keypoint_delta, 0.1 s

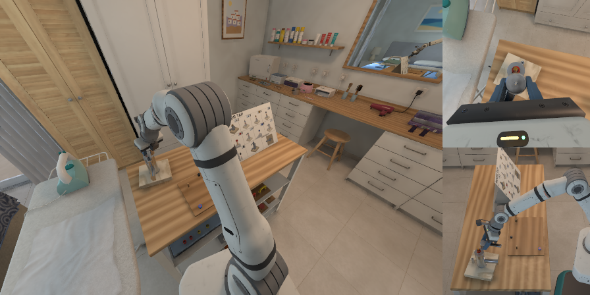R -358 476 554, -40 87 29, 60 1 80, 41. Base. Camera 683, 0 64 77, 100 0 0

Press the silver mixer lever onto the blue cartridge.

R501500499505500509493500493 B500500500
